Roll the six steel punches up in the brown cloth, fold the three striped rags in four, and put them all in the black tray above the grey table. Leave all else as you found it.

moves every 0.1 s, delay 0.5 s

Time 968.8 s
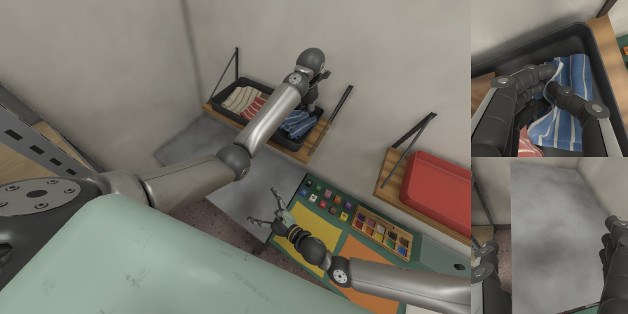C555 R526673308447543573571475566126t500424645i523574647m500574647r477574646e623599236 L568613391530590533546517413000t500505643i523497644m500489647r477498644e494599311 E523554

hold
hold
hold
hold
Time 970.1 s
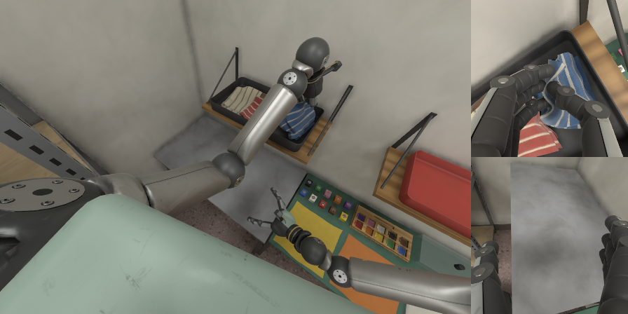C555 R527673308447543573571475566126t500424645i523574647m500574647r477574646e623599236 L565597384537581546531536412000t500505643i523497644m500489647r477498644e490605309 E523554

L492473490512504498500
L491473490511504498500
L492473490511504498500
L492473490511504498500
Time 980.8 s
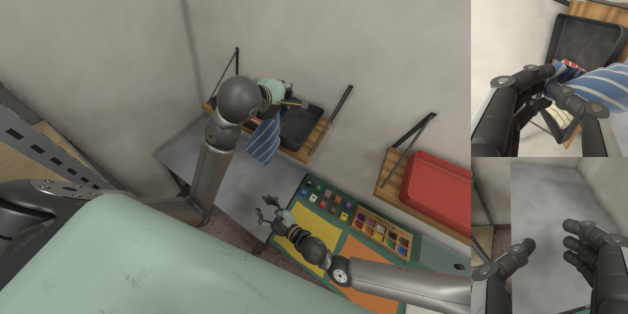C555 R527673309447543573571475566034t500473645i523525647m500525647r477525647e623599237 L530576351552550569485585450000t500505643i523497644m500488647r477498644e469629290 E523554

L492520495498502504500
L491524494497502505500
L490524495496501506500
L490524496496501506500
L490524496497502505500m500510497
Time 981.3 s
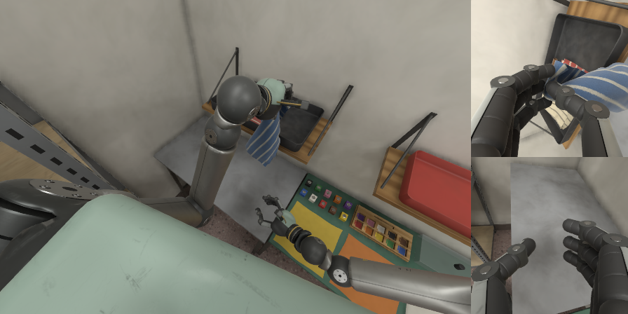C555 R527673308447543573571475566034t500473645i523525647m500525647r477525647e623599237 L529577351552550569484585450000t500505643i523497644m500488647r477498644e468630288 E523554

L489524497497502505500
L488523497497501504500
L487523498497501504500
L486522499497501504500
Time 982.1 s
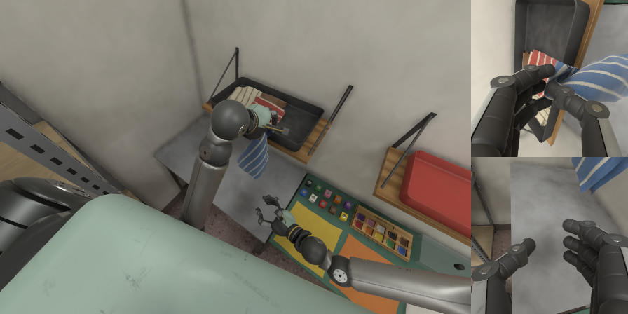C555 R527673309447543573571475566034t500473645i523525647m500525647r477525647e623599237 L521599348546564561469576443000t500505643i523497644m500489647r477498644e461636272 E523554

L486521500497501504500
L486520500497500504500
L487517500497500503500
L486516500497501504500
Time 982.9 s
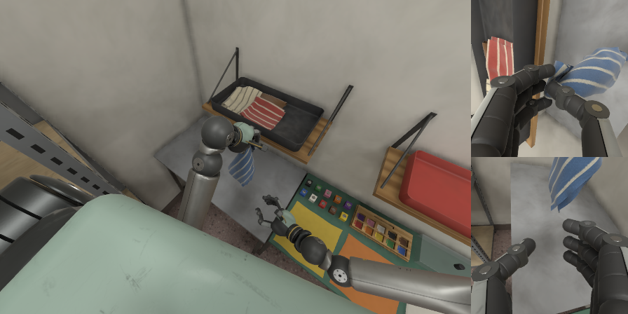C555 R527673309447543573571475566034t500473645i523525647m500525647r477525647e623599237 L510619349539575554459566437000t500505643i523497644m500489647r477498644e459638258 E523554

L486516501498501504500e494500497
L486516500497501504500e492501498
L486516500497501503500e495500498
L487515501497500503500e498500497
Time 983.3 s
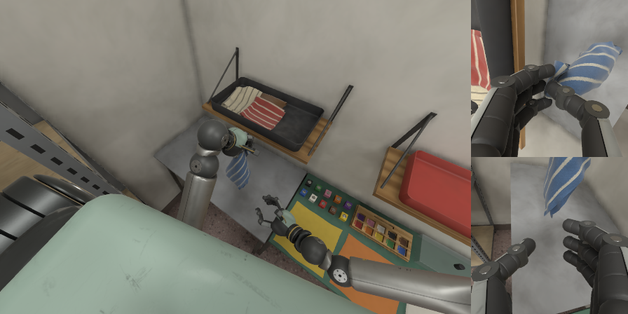C555 R527673309447543573571475566034t500473645i523525647m500525647r477525647e623599237 L504627349536579549455561435000t500505643i523497644m500489647r477498644e459638255 E523554

L491509500e499500499
hold
hold
hold
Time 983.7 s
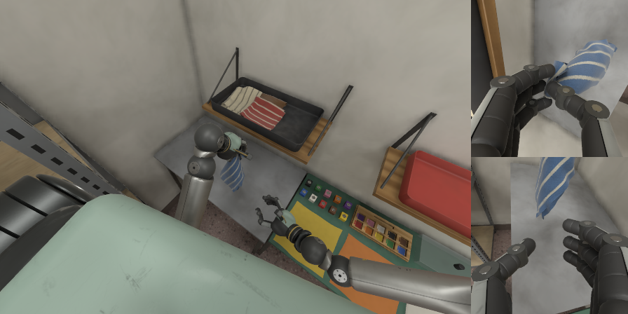C555 R527673309447543573571475566034t500473645i523525647m500525647r477525647e623599237 L498634350532583546450555433000t500505643i523497644m500489647r477498644e457638253 E523554

hold
hold
hold
hold
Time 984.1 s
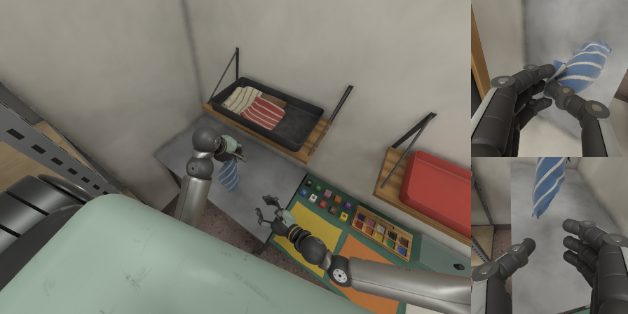C555 R527673309447543573571476566034t500473645i523525647m500525647r477525647e623599237 L496638350530585544449553432000t500505643i523497644m500489647r477498644e457638252 E523554

hold
hold
hold
hold
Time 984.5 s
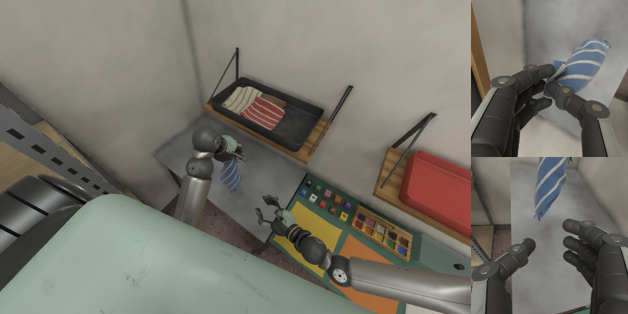C555 R527673309447543573571475566034t500473645i523525647m500525647r477525647e623599237 L496638350530585544449553432000t500505643i523497644m500489647r477498644e457638252 E523554

hold
hold
hold
hold
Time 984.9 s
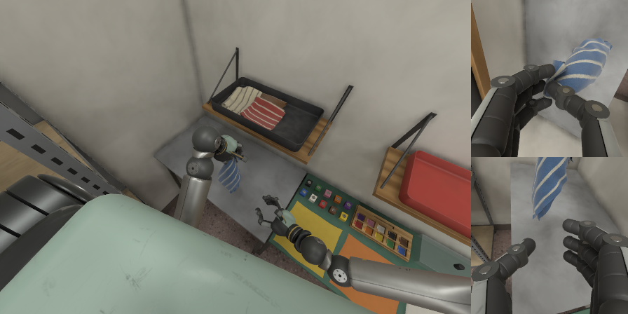C555 R527673309447543573571475566034t500473645i523525647m500525647r477525647e623599237 L496638350530585544449553432000t500505643i523497644m500489647r477498644e457638252 E523554

hold
hold
hold
hold
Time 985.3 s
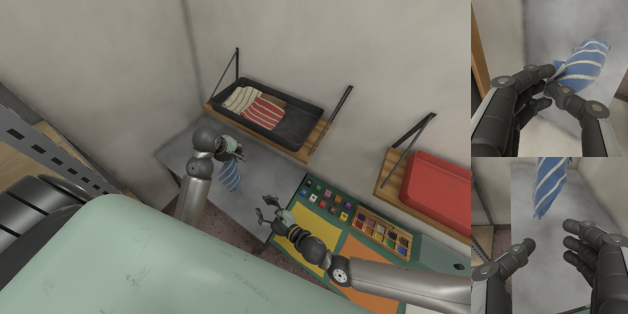C555 R527673309447543573571475566034t500473645i523525647m500525647r477525647e623599237 L496638350530585544449553432000t500505643i523497644m500489647r477498644e457638252 E523554

hold
hold
hold
hold
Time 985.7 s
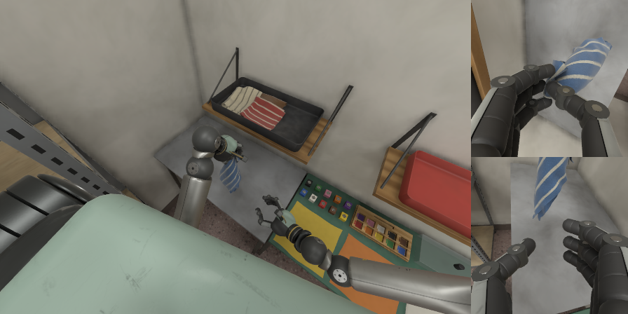C555 R527673309447543573571475566034t500473645i523525647m500525647r477525647e623599237 L496638350530585544449553432000t500505643i523497644m500489647r477498644e457638252 E523554

hold
hold
hold
hold
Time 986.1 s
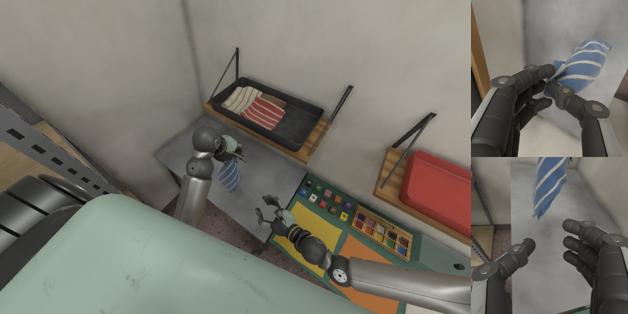C555 R527673309447543573571475566034t500473645i523525647m500525647r477525647e623599237 L496638350530585544449553432000t500505643i523497644m500489647r477498644e457638252 E523554

hold
hold
hold
hold
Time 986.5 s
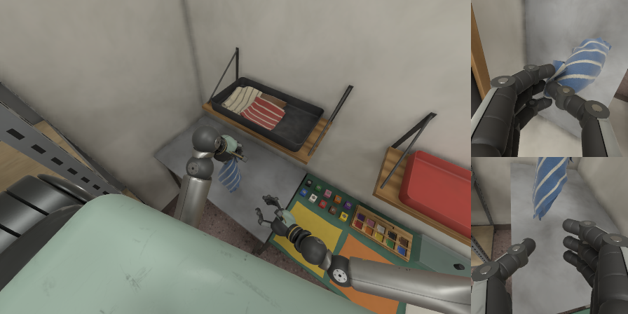C555 R527673309447543573571475566034t500473645i523525647m500525647r477525647e623599237 L496638350530585544449553432000t500505643i523497644m500489647r477498644e457638252 E523554

hold
hold
hold
hold
hold
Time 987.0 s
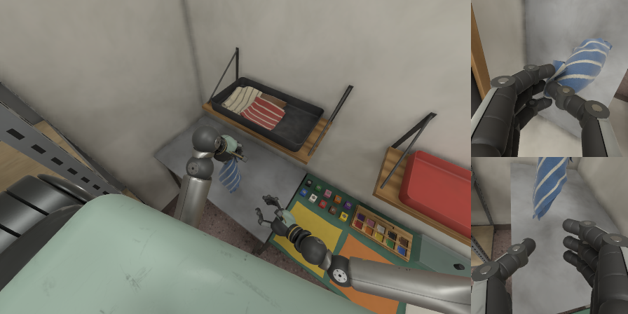C555 R527673309447543573571475566034t500473645i523525647m500525647r477525647e623599237 L496638350530585544449553432000t500505643i523497644m500489647r477498644e457638252 E523554

R499499501500499502500 L499500500501504503500
R498499504500498503500 L498500500503508505500
R497499506501499503500 L497499501503510505500
R497499505501499503500 L497499501503510505500
R497499504500499503500 L498499500503509506500
R498499505500499503500 L498499500503509506500
R498499505500498503500 L497499501503509505500
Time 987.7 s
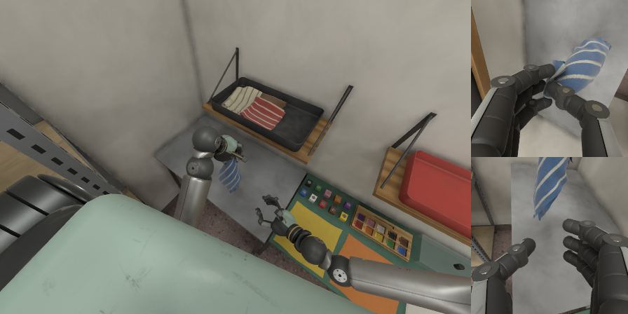C555 R527673309445542572571477567034t500473645i523525647m500525647r477525647e623599238 L496638350529585544445552435000t500505643i523497644m500489647r477498644e456638253 E523554

R497498505500498503500 L497499501503510505500
R497498505501499503500 L498499500503510506500
R498499505501499503500 L498499500503509506500
R497499504500499503500 L497499500503509505500
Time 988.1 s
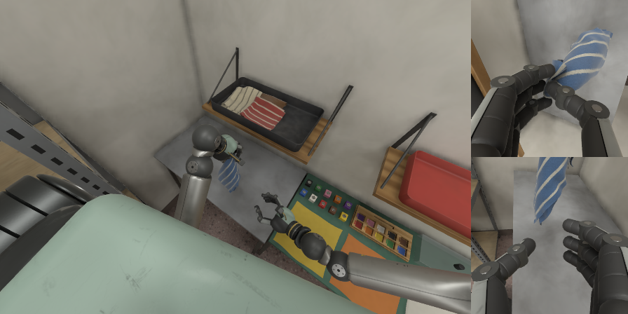C555 R526673312442539572571480568034t500473645i523525647m500525647r477525647e622599239 L495638351528586543432550446000t500505643i523497644m500489647r477498644e457638254 E523554

R497499504500499503500 L497499500503509505500
R498499505500499503500 L497499500503509506500
R498499505500499503500 L497499501502509506500
R497498505501499503500 L498500501502509505500
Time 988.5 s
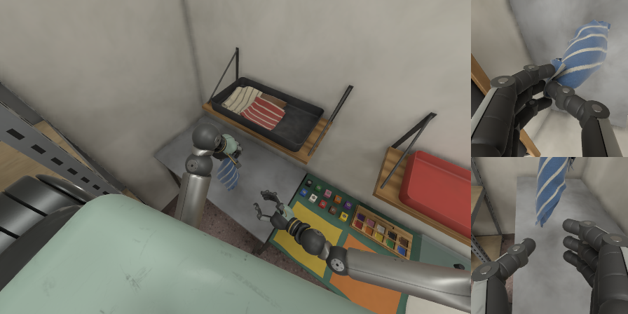C555 R525672314439536571570483569034t500473645i523525647m500525647r477525647e622599240 L494638351527586543421545459000t500505643i523497644m500489647r477498644e458638254 E523554

R497499505501498503500 L498500501503509505500
R497498505500498503500 L498499500503509506500
R498498505500499502500 L497499500503510506500
R498499504500499502500 L497499500503510505500
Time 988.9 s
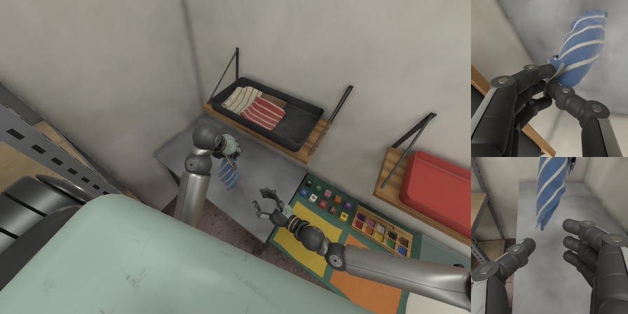C555 R524672317436533570570486571034t500473645i523525647m500525647r477525647e621600241 L493637352525586543412539473000t500505643i523497644m500489647r477498644e458638255 E523554

R497499504500499503500 L498499500503509505500
R497499505500499503500 L498499500503509505500
R498499505501499503500 L498500501503509506500
R498499505501499503500e496501506 L498499501503509506500
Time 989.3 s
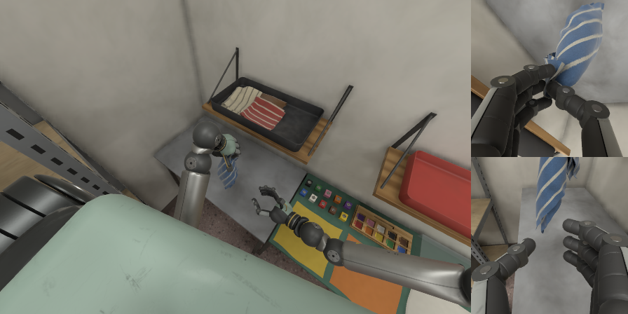C555 R523672319433529568568489572034t500473645i523525647m500525647r477525647e620600242 L493638352524587543406532487000t500505643i523497644m500489647r477498644e458638256 E523554

R497499505500499503500 L497499500503509505500
R497498505500498503500 L497499500503509505500i500501499
R498499504500498503500 L497500500503510506500
R498498504501499503500 L498499500503509506500
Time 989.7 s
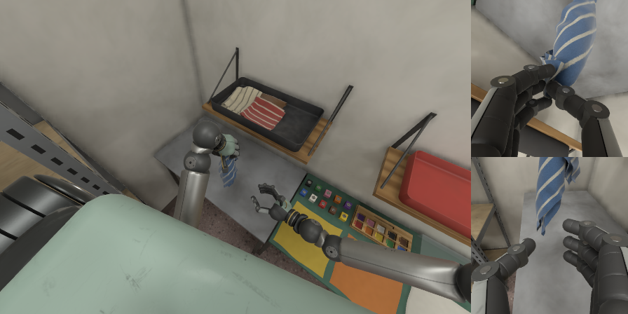C555 R522671322431527567568492573034t500473645i523525647m500525647r477525647e619601243 L492638353523587544403525502000t500505643i523497644m500489647r477498644e458638256 E523554

R498499504501499503500 L498499500502508505500
R498499503 L498499500501506503500
hold
hold
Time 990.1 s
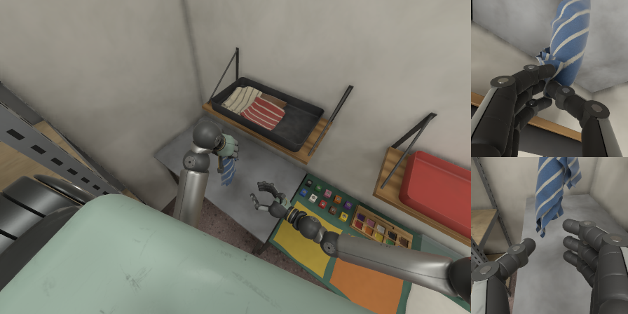C555 R522671324428523565566495575034t500473645i523525647m500525647r477525647e617602245 L491638353522587545403515517000t500505643i523498644m500489647r477498644e458638256 E523554

hold
hold
hold
hold
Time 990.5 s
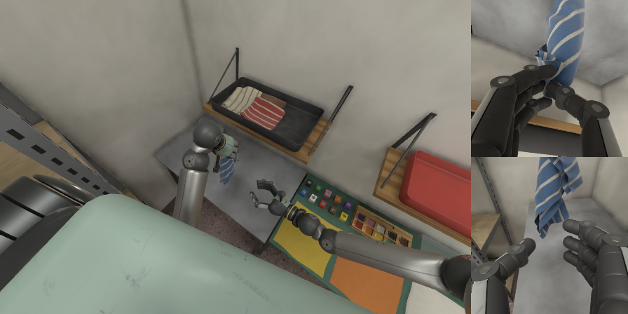C555 R521671326426520565565496576034t500473645i523525647m500525647r477525647e616603246 L491638354521587545404509527000t500505643i523498644m500489647r477498644e459638257 E523554

hold
hold
hold
hold
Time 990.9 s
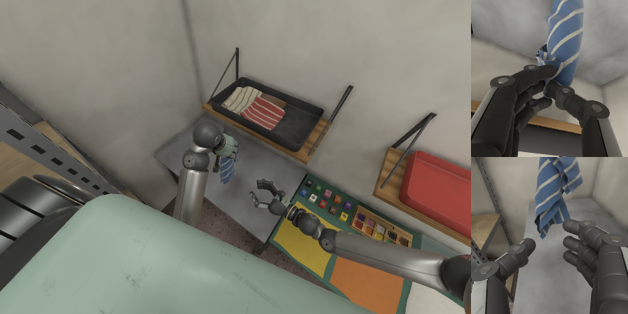C555 R521671326426520565565496575034t500473645i523525647m500525647r477525647e616603246 L491638354521587545404509527000t500505643i523498644m500489647r477498644e459638257 E523554

hold
hold
hold
hold
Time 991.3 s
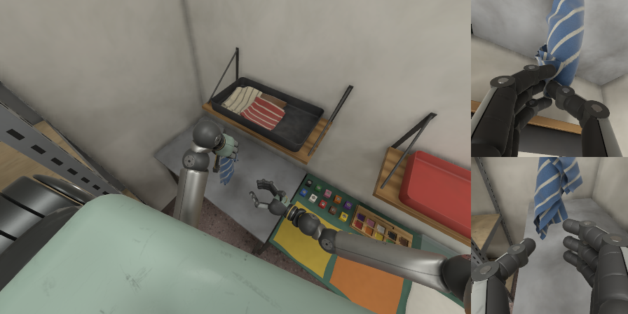C555 R521671326426520565565496575034t500473645i523525647m500525647r477525647e616603246 L491638354521587545404509527000t500505643i523498644m500489647r477498644e459638257 E523554

hold
hold
hold
hold
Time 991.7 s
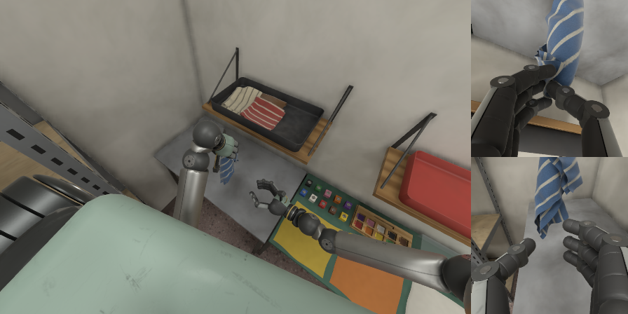C555 R521671326426520565565496575034t500473645i523525647m500525647r477525647e616603246 L491638354521587545404509527000t500505643i523498644m500489647r477498644e459638257 E523554

R497503500500501500500t500496500i500504500m500504500r500504500 L500498499499496497500
R494506500 L500497499498491495500
R493507500500501501500 L500497499498490494500
R494507500500502501500 L500497500498491494500
R494507500 L500497500497490494500
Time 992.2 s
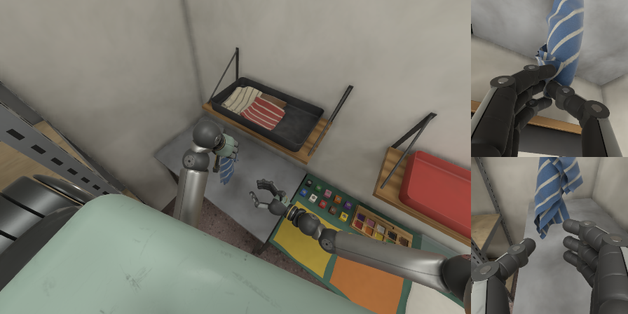C555 R521671326426520565565496575034t500473645i523525647m500525647r477525647e616603246 L491638354521587545404509527000t500505643i523498644m500489647r477498644e459638257 E523554

R494507501501501501500 L500497499497490494500
R494507501501502501500 L501497499498490494500
R494507500 L500497499498490494500
R494507500500501500500 L500497499497491494500
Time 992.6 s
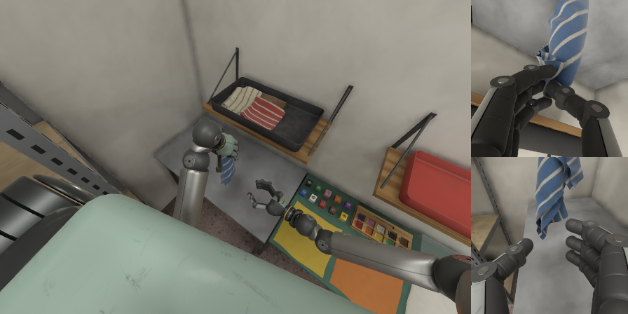C555 R519674326428519566567497574042t500470645i523529647m500529647r477529647e613606246 L491637354522587545403518514000t500505643i523498644m500488647r477498644e459638257 E523554

R493507500500501501500 L500497499497491494500
R494507500500502501500 L501497499497490494500
R494507500e491507503 L500497499498490494500
R494507501500502500500e491506504 L500496500498490494500
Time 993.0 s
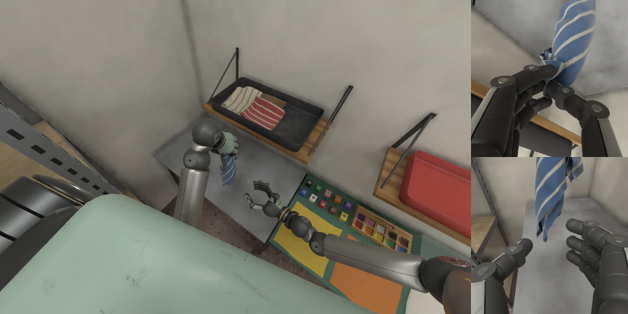C555 R516678327429518568569497573042t500469645i523529647m500529647r477529647e609610246 L492636354523586545404527498000t500505643i523498644m500488647r477498644e459638257 E523554

R494507501 L500496500497490494500
R494507500501501501500 L500497499497491495500
R494507500501501501500 L501497499498491495500
R495507500500502500500 L501497499498490494500
